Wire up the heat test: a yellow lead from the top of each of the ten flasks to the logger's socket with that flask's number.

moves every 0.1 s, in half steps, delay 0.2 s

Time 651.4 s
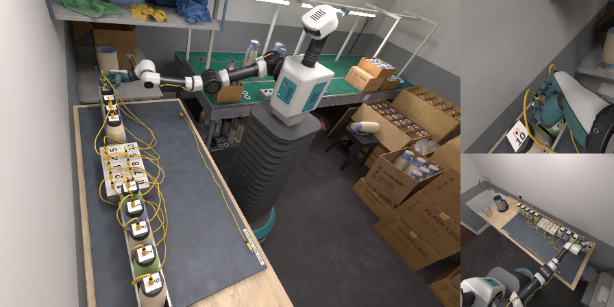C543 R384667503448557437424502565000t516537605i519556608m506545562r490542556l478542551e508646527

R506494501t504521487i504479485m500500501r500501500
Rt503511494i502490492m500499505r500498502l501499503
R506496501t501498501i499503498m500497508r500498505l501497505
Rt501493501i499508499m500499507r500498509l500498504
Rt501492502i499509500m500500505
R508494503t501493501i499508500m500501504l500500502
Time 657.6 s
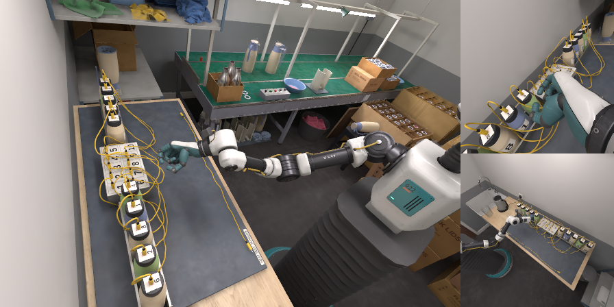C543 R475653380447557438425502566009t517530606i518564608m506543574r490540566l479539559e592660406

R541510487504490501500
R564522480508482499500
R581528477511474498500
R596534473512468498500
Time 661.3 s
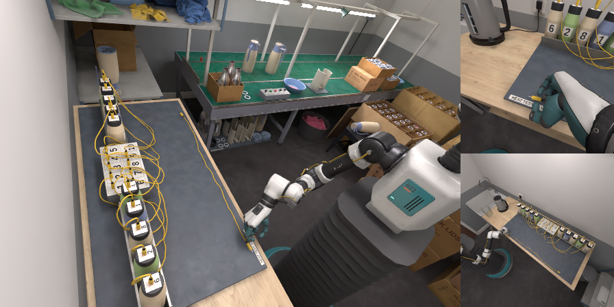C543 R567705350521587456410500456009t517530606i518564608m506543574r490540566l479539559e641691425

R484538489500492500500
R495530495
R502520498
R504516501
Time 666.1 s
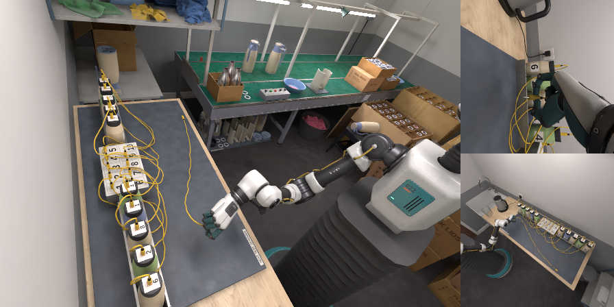C543 R513681347430572502478481404000t517538605i527556606m507545563r490543555l478542550e615683398

R445478499520480536500
R456480499515484531500t505513492i494490494
R466484498512488522500t505511494i493491495
R476488498508492515500t505506497i493495498
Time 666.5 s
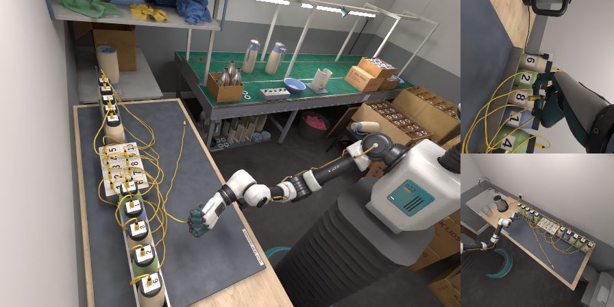C543 R498676346412548500496494400000t516538605i527556606m507545563r490543555l478542550e609678397

Rt504505497i496495498
R500494500i501496498
hold
Rt500506497
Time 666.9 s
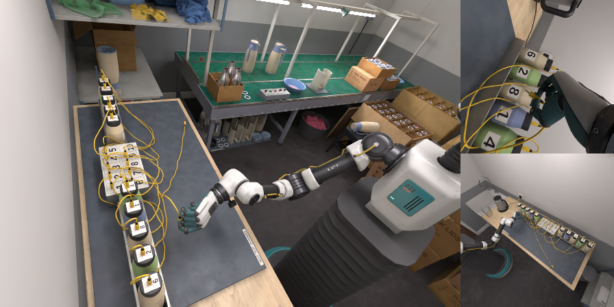C543 R492673346407537497503500400000t520537606i518558608m507545563r490543555l478542550e606676397

hold
hold
hold
R506496499
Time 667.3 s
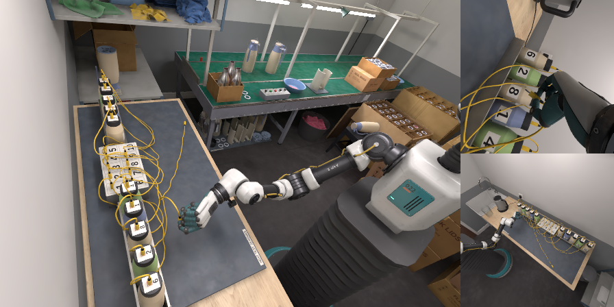C543 R492673346407537497503500400000t520537605i519558608m507545563r490543555l478542550e606676397

hold
hold
hold
hold
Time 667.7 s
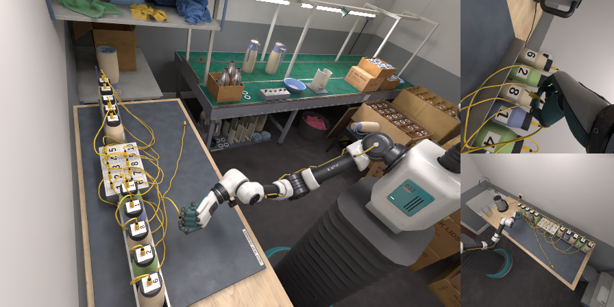C543 R493673346407538497503500400000t520537606i518558608m507545563r490543555l478542550e606676397

B500497500
B499494500
R502496502 B499490500
R501496504 B498486500
B498481500
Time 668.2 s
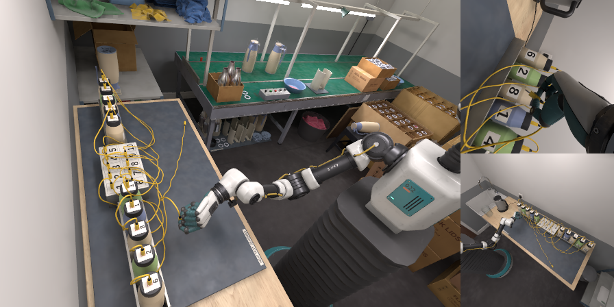C543 R492673347407538497503500400000t520537606i518558608m507545563r490543555l478542550e606676398

B498478500
B498475500
B497471500
B496468501
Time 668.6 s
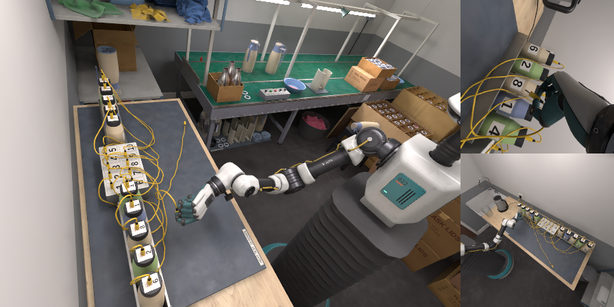C543 R488673354407538497503500400000t520537606i518558608m507545563r490543555l478542550e602676405

Rt499505497i501494497 B496465501
B496462500
B496460500
B496457500
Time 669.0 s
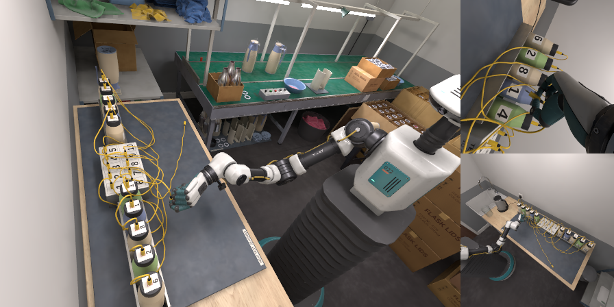C543 R482673366407538497503500400000t520537605i518558608m507545563r490543555l478542550e595676417

B495455500
B495453501
B495451501
B495451500
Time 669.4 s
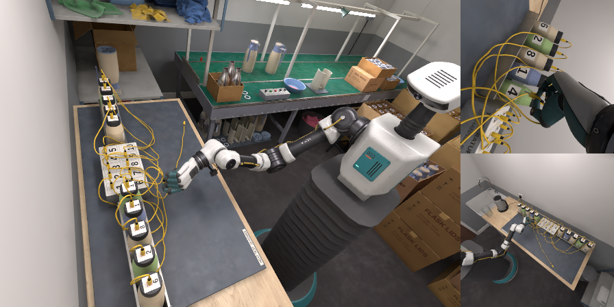C543 R473673382407538497503500400000t519537605i518558608m507545563r490543555l478542550e587676434

B495450500
B495449500
B494447501
B494447501
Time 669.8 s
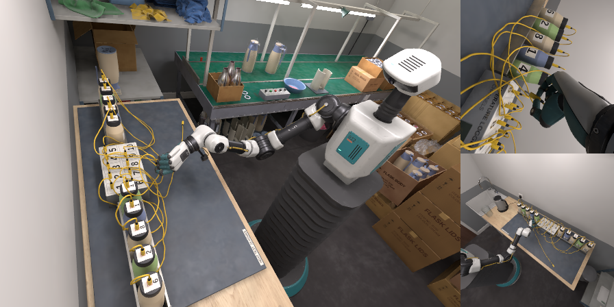C543 R462673401407538497503500400000t519537605i518558608m507545563r490543555l478542550e576676453

B495449500
B495449500
B494449500
B494449500
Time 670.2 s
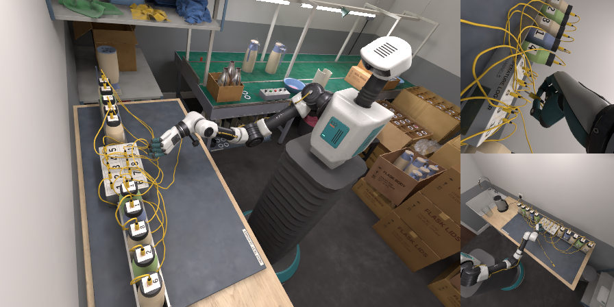C543 R453673419407538497503499400000t519537605i518558608m507545563r490543555l478542550e565676473

B495452500
B495453501
B495455501
B496457500
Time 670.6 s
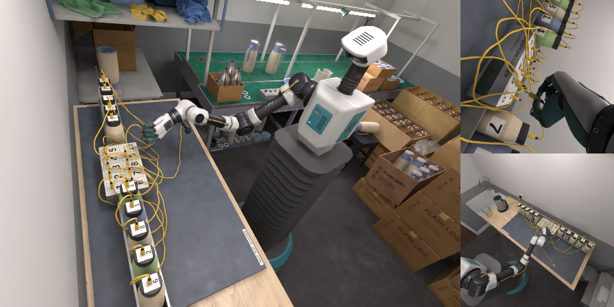C543 R441673441407538497503499400000t519537605i518558608m507545563r490543555l478542550e554676492

B496459500
B496462500
B496465501
B497468500
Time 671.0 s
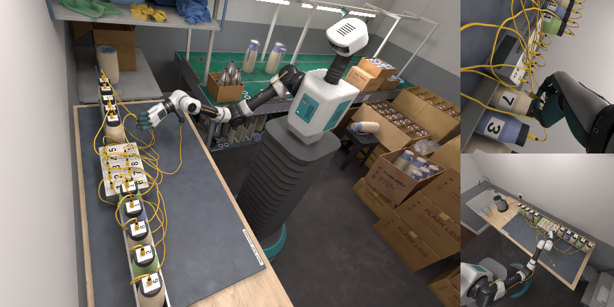C543 R431673457407538497504500400000t519537605i518558608m507545563r490543555l478542550e545676509

B497471500
B497474500
B498478501
B498482500
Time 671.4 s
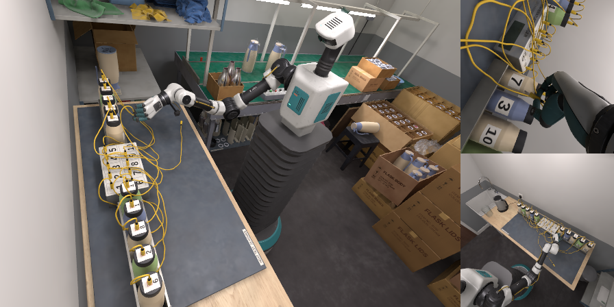C543 R425673468407538497504500400000t519537605i518558608m507545563r490543555l478542550e538676521

B499486500
B499489500
B499493500
hold
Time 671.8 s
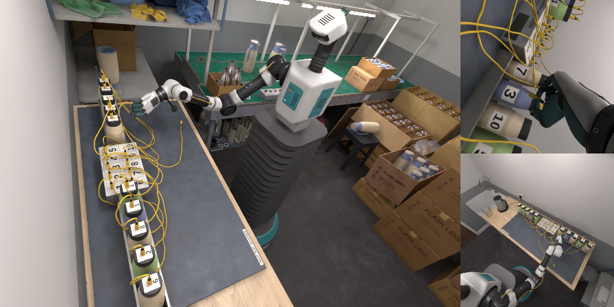C543 R421673476407538496504500400000t519537605i518558608m507545563r490543555l478542550e534676528

hold
hold
hold
hold
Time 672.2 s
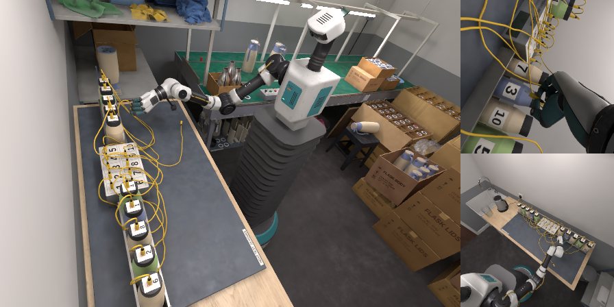C543 R420673478407538496504500400000t519537605i518558608m507545563r490543555l478542550e533676530

hold
hold
R504496499
R508496489500498500500
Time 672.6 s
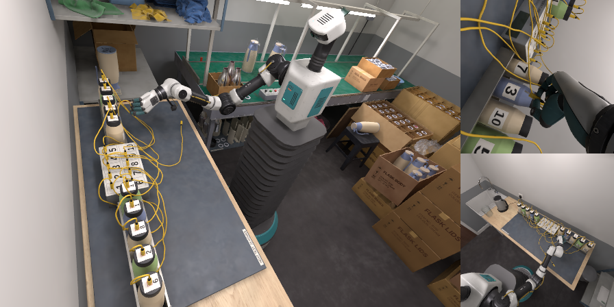C543 R420673478407538496504500400000t519537605i518558608m507545563r490543555l478542550e533676530

R513496474500496500500
R518496454500492500500
R528498434500488500500
R533500416500484500500
